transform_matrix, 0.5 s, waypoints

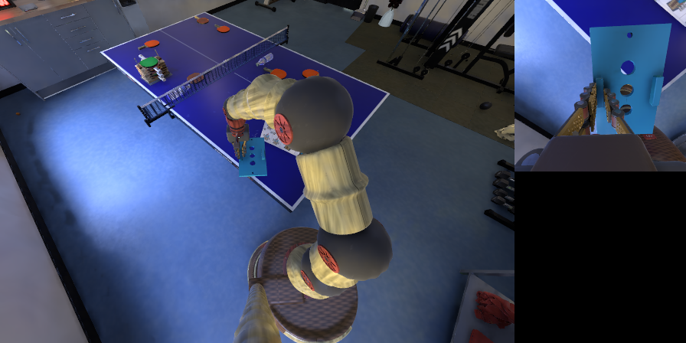R 545 243 340, 0 0 -100, 0 -100 0, 13. Base. Head -3 60. Camera 43 189 1038, 49 -3 -87, -5 -100 0
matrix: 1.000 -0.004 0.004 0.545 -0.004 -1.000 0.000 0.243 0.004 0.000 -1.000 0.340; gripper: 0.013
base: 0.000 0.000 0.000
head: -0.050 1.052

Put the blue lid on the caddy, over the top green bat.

matrix: 1.000 -0.004 0.003 0.546 -0.004 -1.000 -0.004 0.244 0.003 0.004 -1.000 0.340; gripper: 0.000
base: 0.029 0.094 -0.041
